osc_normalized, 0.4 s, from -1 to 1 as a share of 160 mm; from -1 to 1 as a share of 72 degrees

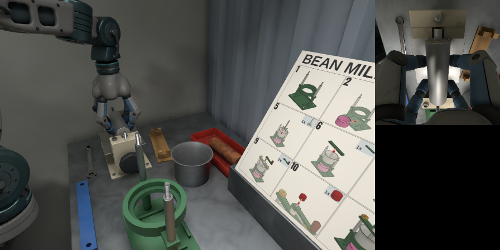R 489 91 118, 0 0 -100, 65 -76 0, 55, tips 0 -36 157, 38 0 157, 0 38 157, -35 0 157. Base. Camera 366 -527 431, 45 75 -48, 85 -52 -2

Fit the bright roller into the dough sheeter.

[0.002, 0.002, -0.053, 0.000, 0.000, 0.000, 0.50, 0.000, 0.000, 0.000, 0.000, 0.000, 0.000, 0.000, 0.000, 0.000, 0.000, 0.000, 0.000, 0.000, 0.000, 0.000]
